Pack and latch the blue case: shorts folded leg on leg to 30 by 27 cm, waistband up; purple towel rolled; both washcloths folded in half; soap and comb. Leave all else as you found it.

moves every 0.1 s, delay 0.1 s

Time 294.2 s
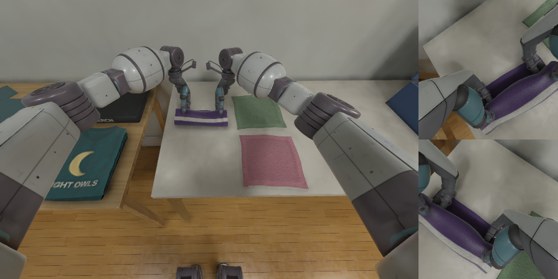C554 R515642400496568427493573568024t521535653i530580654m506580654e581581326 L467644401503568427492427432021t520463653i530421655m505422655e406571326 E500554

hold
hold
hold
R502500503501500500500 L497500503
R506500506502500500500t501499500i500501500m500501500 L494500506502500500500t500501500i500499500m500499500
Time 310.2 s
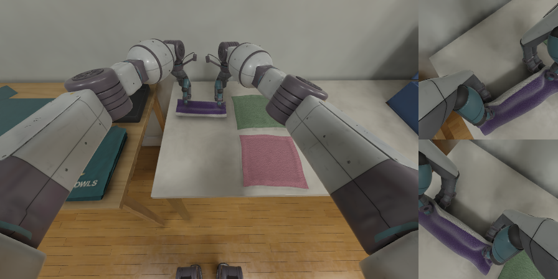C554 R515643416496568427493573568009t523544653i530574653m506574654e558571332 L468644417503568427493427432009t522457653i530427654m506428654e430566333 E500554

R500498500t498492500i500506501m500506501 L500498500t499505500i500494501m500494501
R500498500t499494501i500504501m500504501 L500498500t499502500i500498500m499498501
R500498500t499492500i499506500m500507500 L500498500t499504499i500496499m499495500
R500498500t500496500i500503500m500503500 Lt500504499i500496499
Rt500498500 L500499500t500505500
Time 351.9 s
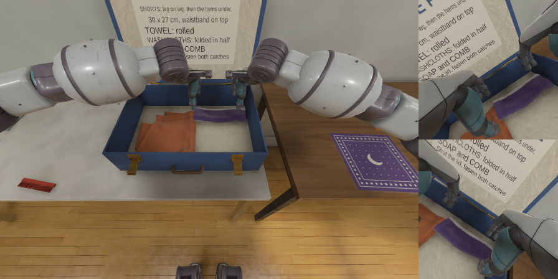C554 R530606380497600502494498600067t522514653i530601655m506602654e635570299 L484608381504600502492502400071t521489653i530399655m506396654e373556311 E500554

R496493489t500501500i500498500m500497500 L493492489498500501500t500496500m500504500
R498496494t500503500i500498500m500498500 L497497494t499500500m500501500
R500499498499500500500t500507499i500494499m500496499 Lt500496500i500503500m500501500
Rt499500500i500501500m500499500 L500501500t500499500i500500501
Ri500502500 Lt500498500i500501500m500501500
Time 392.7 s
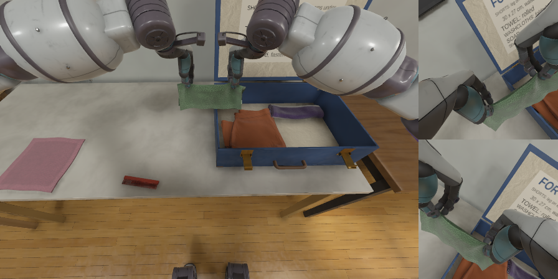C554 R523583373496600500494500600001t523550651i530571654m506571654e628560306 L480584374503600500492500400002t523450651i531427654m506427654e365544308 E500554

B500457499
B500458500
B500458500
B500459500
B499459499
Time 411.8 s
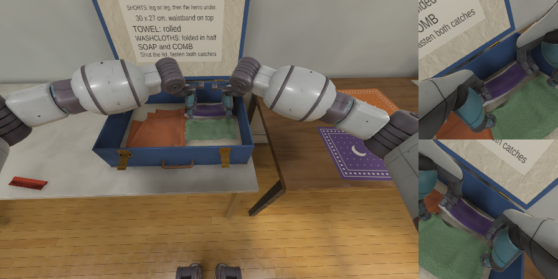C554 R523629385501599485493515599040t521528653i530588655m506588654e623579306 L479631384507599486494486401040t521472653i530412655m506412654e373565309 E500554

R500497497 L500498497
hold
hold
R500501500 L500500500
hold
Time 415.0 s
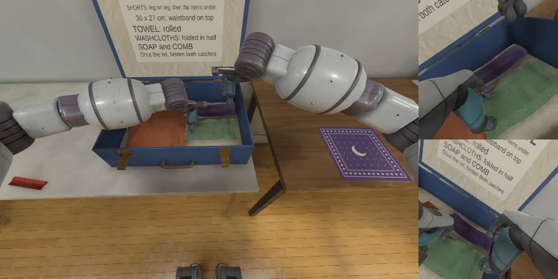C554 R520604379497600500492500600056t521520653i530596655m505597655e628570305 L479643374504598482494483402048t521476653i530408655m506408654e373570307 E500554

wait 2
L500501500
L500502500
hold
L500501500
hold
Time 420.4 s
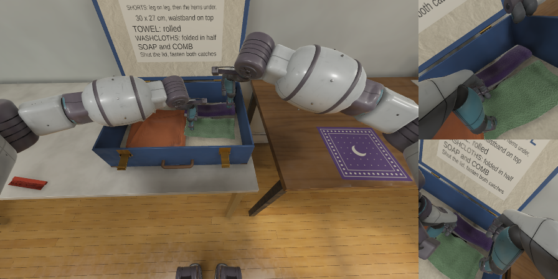C554 R520604379497600500492500600056t521520653i530596655m505597655e628570305 L479643379504598483494483402049t521476653i530407655m505405655e374569308 E500554

L500486496504500500500m500502499
L499487495504500500500
L500488495504500500500e494494497
L500490494504500500500e495494498
L500492496
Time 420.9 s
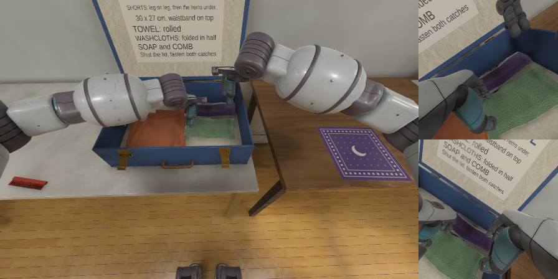C554 R520604379497600500492500600056t521520653i530596655m505597655e628570305 L479637377504599490495490401048t521476653i530408655m506408654e372568306 E500554

L500495497501500500500
hold
hold
hold
R500500499 L500496500501500500500t500501500i500499500m500499500
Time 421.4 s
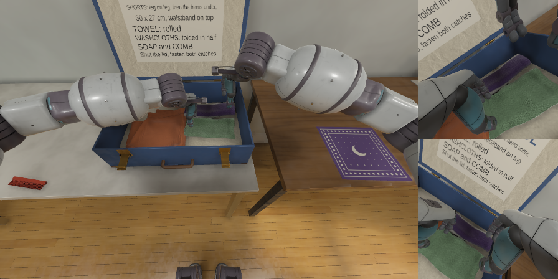C554 R520604379497600500492500600056t521520653i530596655m505597655e628570305 L479634376504600493494493400048t521476653i530408655m506408654e371566306 E500554

R500500497 L499491500t500502500i500498500m500498500
R500500495 L498484499502500500500
R500500494 L498480499503500500500t500502500
R500500493 L497477499504500500500t500503500i500498500m500497500
R500500493 L497475499504500500500t500502500m500498500e494488498
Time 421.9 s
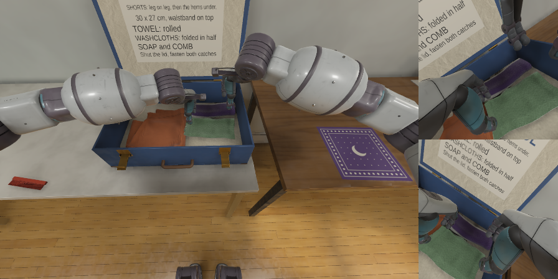C554 R520604377497600500492500600056t521520653i530596655m505597655e628570305 L479627376504600496495497400051t521478653i530406655m506406654e369565305 E500554

R500500493 L498473498t500503500i500498500m500498500e495486499
R500500493 L498473498501500500500i500498500e496486500
R500500493 L497475496e496488499
R500500494 L497475494e494488498
R500499495 L498476492
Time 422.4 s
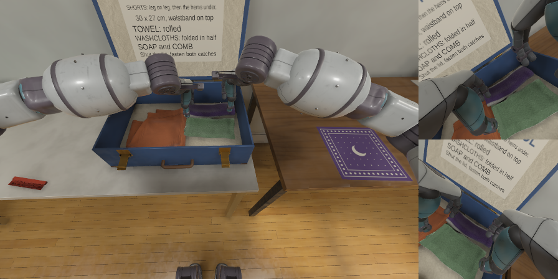C554 R520604373497600500492500600056t521520653i530596655m505597655e629571304 L477615375504600500495500400057t521481653i530403655m505404654e366559305 E500554

R500500495 L498479490
R500500496 L499483492
R500500497 L499488494
L499495497
hold
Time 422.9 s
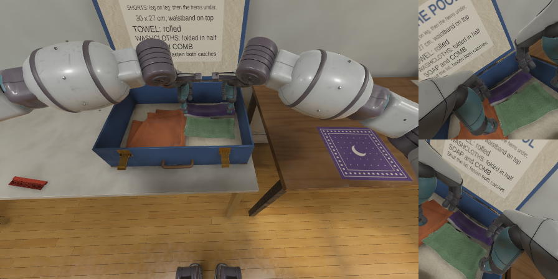C554 R520604371497600500492500600056t521520653i530596655m505597655e630571303 L476606371504600500495500400057t521481653i530403655m505404654e364554304 E500554

L500500500
hold
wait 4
B500502500
B500503500
R500500500 B500505500
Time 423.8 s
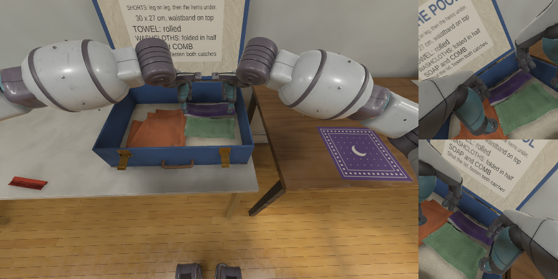C554 R520604371497600500492500600056t521520653i530596655m505597655e630571303 L476606371504600499495500400057t521481653i530403655m505404654e364554304 E500554

B500506500
B499507500
B499508500
B499510500
B500511500
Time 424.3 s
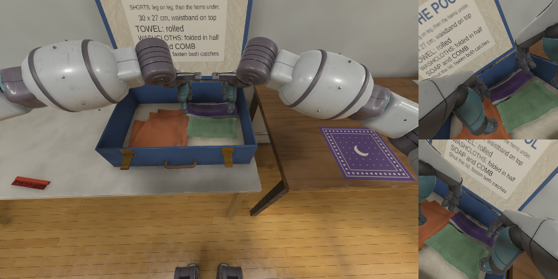C554 R520604371497600500492500600056t521520653i530596655m505597655e630571303 L476606371504600499495500400057t521481653i530403655m505404654e364554303 E500554

B500512500
B500514500
B499515500
B499516500
B499517500
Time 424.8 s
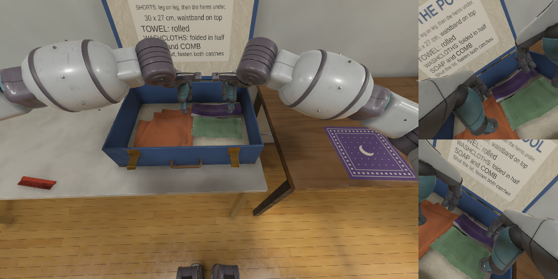C554 R520604371497600500492500600056t521520653i530596655m505597655e630571303 L476606371504600499495500400057t521481653i530403655m505404654e364554303 E500554

B499519500
B499520500
B499521501
B499522501
B499523500
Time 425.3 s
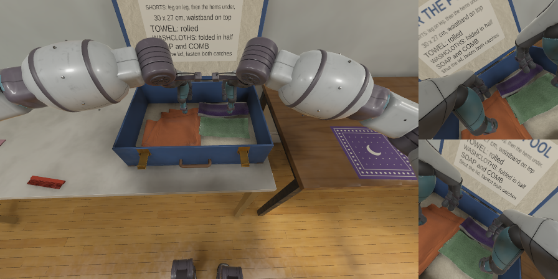C554 R520604371497600500492500600056t521520653i530596655m505597655e630571303 L476606371504600499495500400057t521481653i530403655m505404654e364554304 E500554

B499525500
B499526500
B498527500
B498528500
B498529500
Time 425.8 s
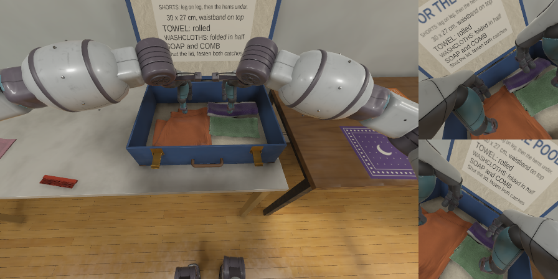C554 R520604371497600500492500600056t521520653i530596655m505597655e630571303 L476606371504600499495500400057t521481653i530403655m505404654e364554303 E500554

B499530501
B499530500
B499531500
B498533500
B498534501
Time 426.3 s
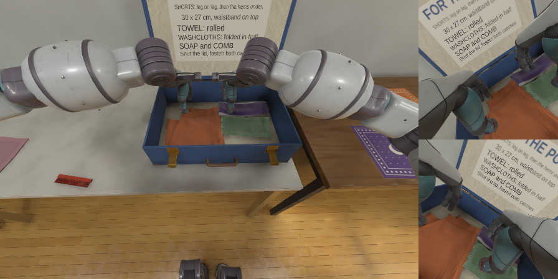C554 R520604371497600500492500600056t521520653i530596655m505597655e630571303 L476606371504600499495500400057t521481653i530403655m505404654e364554303 E500554

B498535501
B498535500
B498536500
B499537500
B499538500
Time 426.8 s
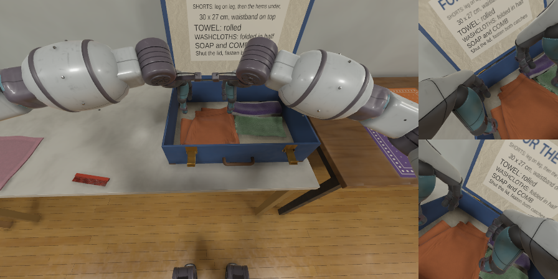C554 R520604371497600500492500600056t521520653i530596655m505597655e630571303 L476606371504600499495500400057t521481653i530403655m505404654e364554304 E500554

B498538500
B498539501
B498540501
B498541500
B498541500
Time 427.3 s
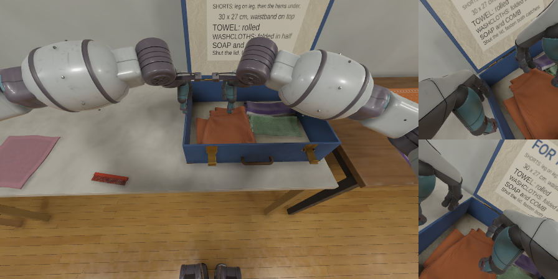C554 R520604371497600500492500600056t521520653i530596655m505597655e630571303 L476606371504600499495500400057t521481653i530403655m505404654e364554304 E500554

B498541500
B498542500
B498542500
B498543501
B498543501
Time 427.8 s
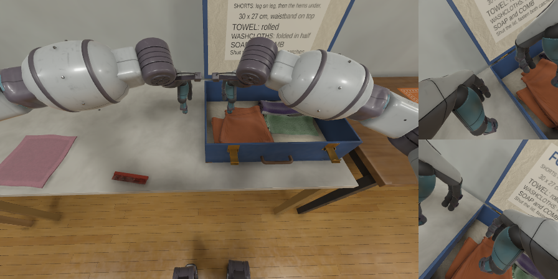C554 R520604371497600500492500600056t521520653i530596655m505597655e630571303 L476606371504600499495500400057t521481653i530403655m505404654e364554304 E500554

B498544500
B497544500
B497544500
B498544501
B498544500
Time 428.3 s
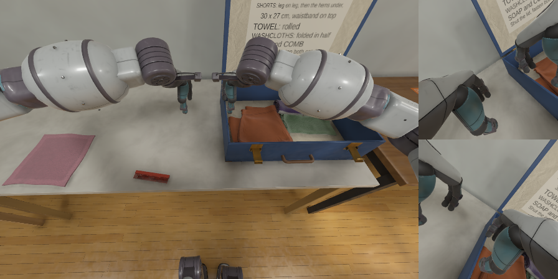C554 R520604371497600500492500600056t521520653i530596655m505597655e630571303 L476606371504600499495500400057t521481653i530403655m505404654e364554303 E500554

B498545500
B498545500
B498545501
B498545501
B498545500
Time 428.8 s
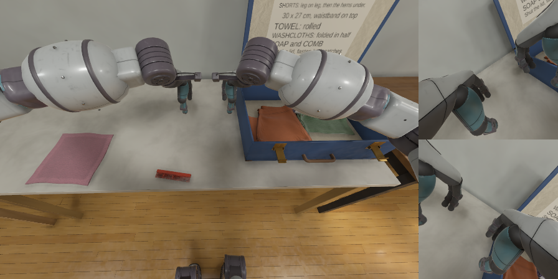C554 R520604371497600500492500600056t521520653i530596655m505597655e630571303 L476606371504600499495500400057t521481653i530403655m505404654e364554304 E500554

B498545500
R500500500 B497544500
B497544501
B498544501
B498544500
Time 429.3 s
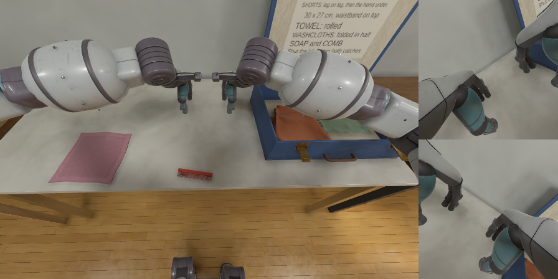C554 R520604371497600500492500600056t521520653i530596655m505597655e630571303 L476606371504600499495500400057t521481653i530403655m505404654e364554303 E500554

B498544500
B498544500
B498544501
B498543500
B498542500
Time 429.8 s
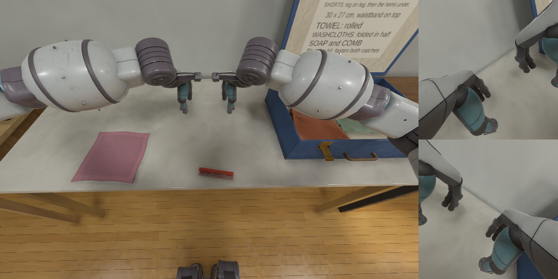C554 R520604371497600500492500600056t521520653i530596655m505597655e630571303 L476606371504600499495500400057t521481653i530403655m505404654e364554303 E500554

B498542500
B498542501
B498541501
B498540500
B498540500
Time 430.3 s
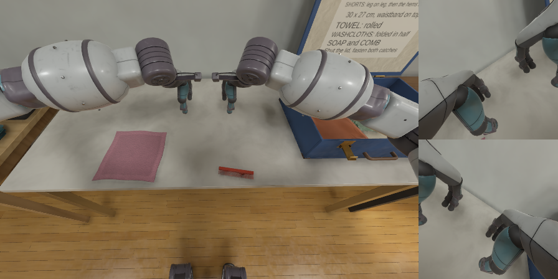C554 R520604371497600500492500600056t521520653i530596655m505597655e630571303 L476606371504600499495500400057t521481653i530403655m505404654e364554304 E500554

B498540500
B498539501
B498538500
B498537500
B498536500
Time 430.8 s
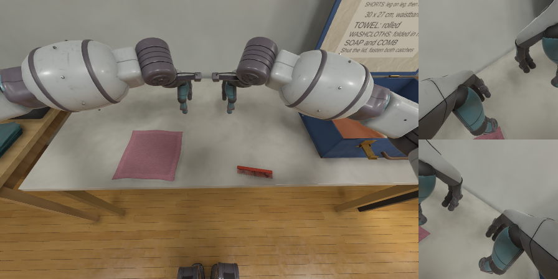C554 R520604371497600500492500600056t521520653i530596655m505597655e628571303 L476606371504600499495500400057t521481653i530403655m505404654e363554303 E500554

B498535501
B498535500
B498534500
B499533500
B499532501
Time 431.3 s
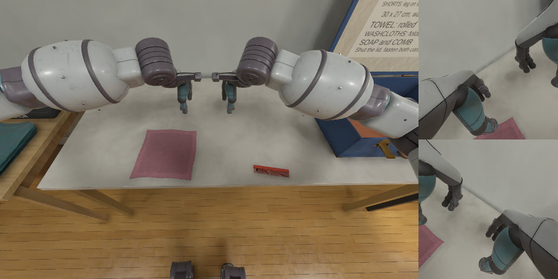C554 R520604371497600500492500600056t521520653i530596655m505597655e630571303 L476606371504600499495500400057t521481653i530403655m505404654e364554304 E500554

B499531500
B498530500
B498529500
B498528501
B499527500
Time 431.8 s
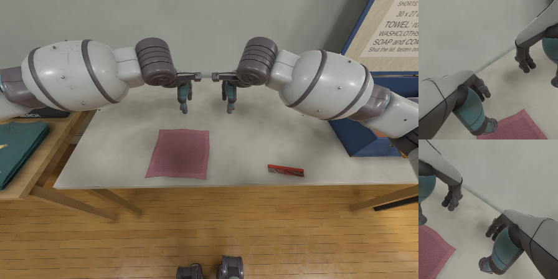C554 R520604371497600500492500600056t521520653i530596655m505597655e630571303 L476606371504600499495500400057t521481653i530403655m505404654e364554303 E500554

B499526500
B499525500
B499524501
B499523500
B499521500
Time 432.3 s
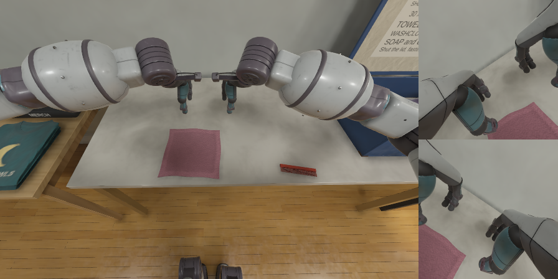C554 R520604371497600500492500600056t521520653i530596655m505597655e630571303 L476606371504600499495500400057t521481653i530403655m505404654e364554303 E500554

B499520500
B499519500
B499518500
B499516500
B499515501
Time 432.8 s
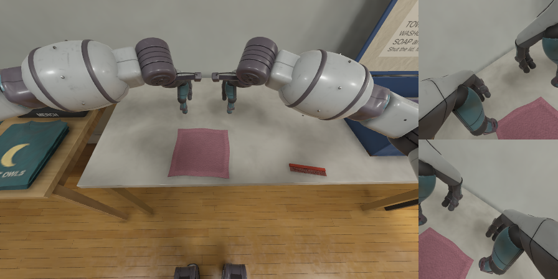C554 R520604371497600500492500600056t521520653i530596655m505597655e630571303 L476606371504600499495500400057t521481653i530403655m505404654e364554303 E500554

B499514500
B500513500
B500512500
B500510500
B499509500
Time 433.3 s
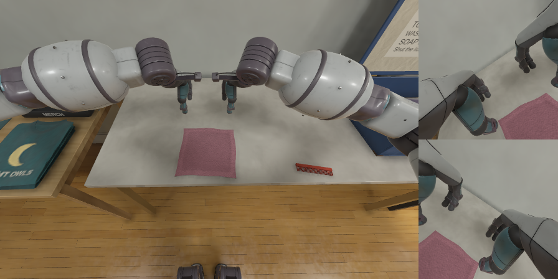C554 R520604371497600500492500600056t521520653i530596655m505597655e630571303 L476606371504600499495500400057t521481653i530403655m505404654e364554304 E500554

B499507500
B499506500
B500505500
hold
B500502500
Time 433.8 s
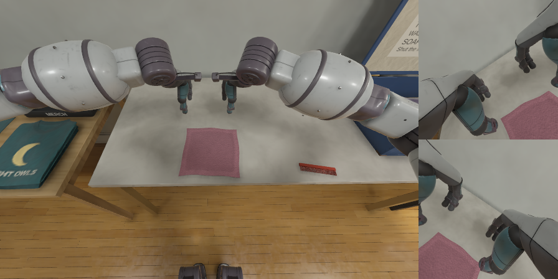C554 R520604371497600500492500600056t521520653i530596655m505597655e630571303 L476605371504600499495500400057t521481653i530403655m505404654e364554304 E500554

hold
hold
hold
hold
hold
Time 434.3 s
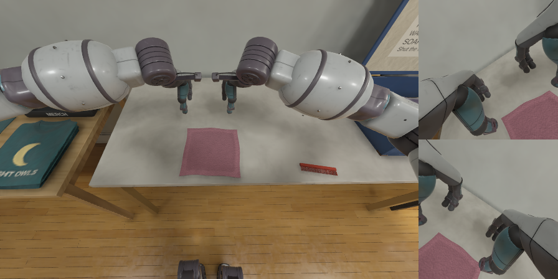C554 R520604371497600500492500600056t521520653i530596655m505597655e630571303 L476606371504600499495500400057t521481653i530403655m505404654e364554304 E500554

R502506497m500499500 L502506498t500499500i500501500
R505512493t500502500i500498500m500498500 L505512494t500498500i500502500m500502500
R509520488t501504500m500499500 L509520489500501500500t501497500m500501500
R511524485500501500500t500502500m500499500 L511525486t501492500i500504500m500503500
R509529480t500502500i500498500m500499500 L510529482500501500500t500498500i500502500
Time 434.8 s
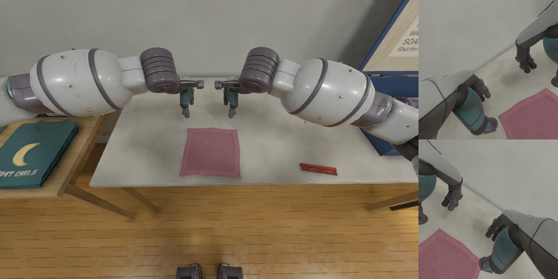C554 R522609368497600500492500600053t521522653i530595655m505595655e632573300 L479611368504600499494500400054t521479653i530405655m505405654e365557304 E500554

R507531477500501500500t501508499i499494499m500496499e512511483 L507531478500501500500t500495500i500504500m500503500e501515497
R503532474t500501500i500499500m500499500e510511483 L504531475t500502500i500501500m500501500e498513494
R501530472t500499500m500499500e508512484 L501530473
R500527472e506513486 L500526473i500499500
R500524473e506511488 L500524474t500501500i500499500
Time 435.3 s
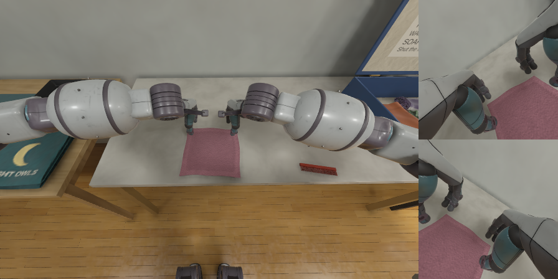C554 R525625356497600500493500600048t521524653i530593655m506593654e637579292 L481626356504600499493500400048t522477653i530408655m506407654e365565302 E500554

R500517479 L500518479
R500512484 L500513484
R500506492 L500507491
R500503497
hold
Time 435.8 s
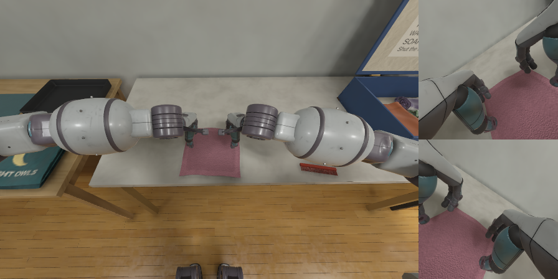C554 R525631348497600500493500600049t521523653i530593655m506593654e639583287 L481633348504600499493500400049t522477653i530407655m506407654e364570298 E500554

hold
hold
R500502499 L500502500
R500505498i500499500 L499506499501501500500
R500510496500501500500 L499510498
R499512496 L500512498501501500500t500499500
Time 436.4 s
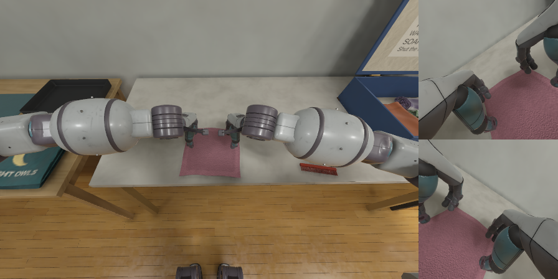C554 R525632347497600500493500600049t521523653i530593655m506593654e639583287 L481634348504600500492500400049t522477653i530407655m506407654e364570298 E500554

R499515495501501500500m500499500 L500515497
R500516495501501500500t500501500 L500516497501501500500e500505497
R500517495501501500500 L499517498501502500500i500501500
R500516497501501500500 L500516499
R500518498501501500500 L500518498500501500500
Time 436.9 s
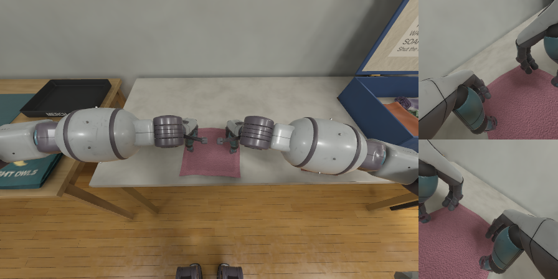C554 R524641345497600501495499600048t521524653i530592655m506592654e638588284 L481642347504600501490502401048t522476653i530408655m506407654e363574296 E500554

R500517499501501500500 L500517499
R500516499e499505498 L500516500501501500500
R500514499e499504499 L500514500
R500511500e499503499 L500511499500500500500
R500508500e499503498 L500507500
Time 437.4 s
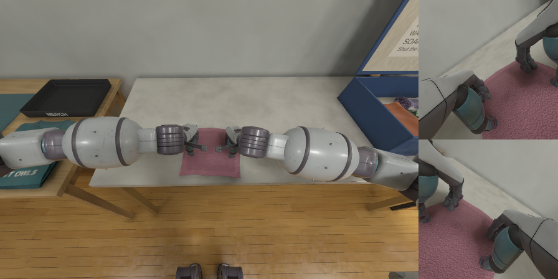C554 R524648344497600502496498600048t521524653i530592655m506592654e638591283 L481649346504600502489502401048t522476653i530408655m506407654e364578295 E500554

Re499501499 L500504501
hold
hold
Rt500501500i500498500m500499500 Lt500499500i500502500m500502500
R500502500t500504500i500497500 Lt500496500m500501500
Rt501512498i500492498m500496499 Lt501487498i500508499m500504499
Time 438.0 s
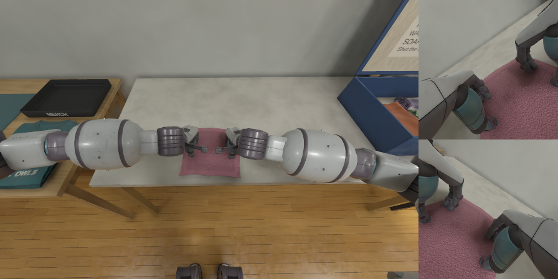C554 R524650345497600502496498600047t521524653i530591655m506592654e638591282 L481651346504600502489502401047t521476653i530409655m506408654e364579295 E500554

Rt501520496i499488497m500494498 Lt502479496i500513497m500506498
Rt502521495i499487497m500492498 Lt502479495i500514497m500508498
Ri500491499 Lt501486497m500507499
Rt500506499i500495500m500495500 Lt500495499i500504500
Rt499500501 Lt499502502i500500501m500503501
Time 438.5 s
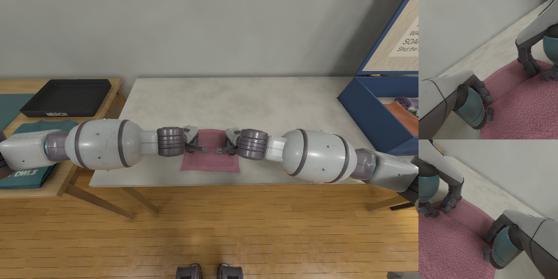C554 R524650345497600502496498600014t523546649i529577652m506584652e638592282 L481652346504600502489502401014t523454649i530424652m506416652e364579295 E500554

Rt499497502i500500501m500498501 Lt499504502
Rt499496502m500498501 Lt499505502i500499501
L500501500i500499501
Rt500497502m500498501 Lt499504501i500498501
Rt500499501 Lt499507502i500496501m500499501
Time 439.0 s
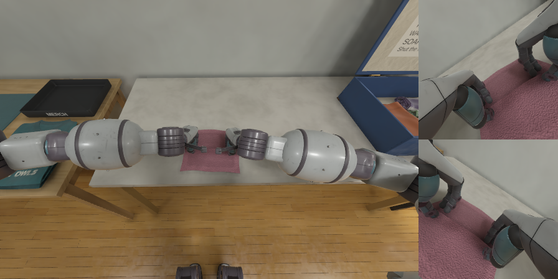C554 R524650345497600502496498600014t522544651i530576653m506581653e638592282 L481651346504600502489502401016t522457651i530423653m506419653e364579295 E500554

Rt500502500i500498500m500497500 Lt499505502i500497501m500498501
R500502500t500502500 Lt500499500i500501500m500500501
Rt500499501i500500501 Lt501492498i500505499m500502499
Rt500499500i500500501 Lt501487497i500508498m500504499
Rt500502500i500498500m500498500 Lt502483495i500511497m500506498
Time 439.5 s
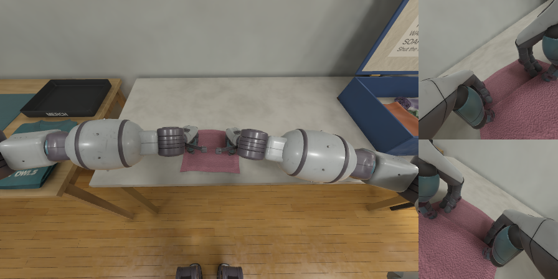C554 R524650345497600502496498600012t522544652i530575653m506578653e638592282 L481651346504600502489502401018t522459652i530423654m506418654e364579295 E500554

Rt500504499i500496499m500497500 Lt501486495i500509497
Rt501510497i500493498m500495499 Lt501488496i499508498m500505499
Rt501514495i500491497m500494498
Rt501515495i500491497m500493498 Li499509497m500504499
Rt501515495i500491497 Lt501487496i500510497m501505499
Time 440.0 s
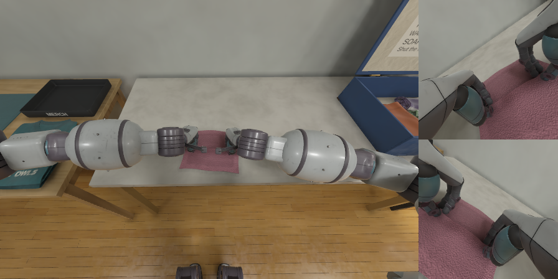C554 R524650345497600502496498600005t523548651i530570653m506575653e638592282 L481652346504600502489502401003t523450650i529428653m506424653e364579295 E500554

hold
Rt501515495i500490497m501496499
Lt501486495i500512496m500505499
Rt501515494i499489496m500496499
Rt501516494m500495499 L499502500
Lt501485494m500505498
Ri500488496
hold
Rt501517494 Li499512496
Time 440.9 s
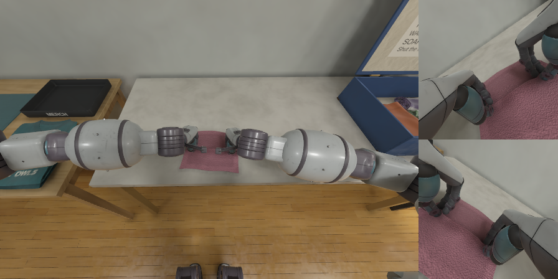C554 R524650345497600502496498600001t523549651i529570653m506570652e638592282 L481652346504600502489502401002t523449651i530428653m506426653e364579295 E500554

Rm500496499
hold
Ri499487496m500495499 Li500513495
hold
Rt501518493i500487495
Rt501519493i500487495m500495498
L500501500
R501502500
R501501500 L500500500
R501500500 L500499500
R501499500500501500500
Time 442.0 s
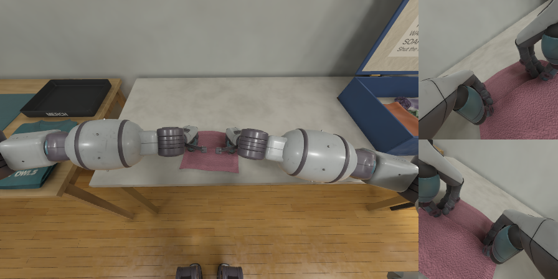C554 R524649345497600502496498600000t523549652i530570654m506569653e638591282 L481651346504600502489502401002t523450651i530429654m506427653e364579295 E500554

L499498501t501484494
R500499501 L499498501
R500498501i500486495 L500498501m500504499
R500498500 L500498500m500504499
R500498500t501519493 L500498500
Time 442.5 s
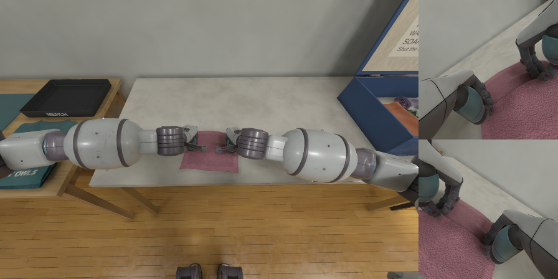C554 R524649345497600502497498600000t523549652i530570654m506568652e638591282 L481650346504600502489502401001t523449651i530429654m506428652e364578295 E500554

R500498500t501520493m500496499 L500498500
R500498500 L500498500t501484494
R500498500 L500498500
R500498500t501520492i499485494m501496498 L500498500
R500498500 Li499514495
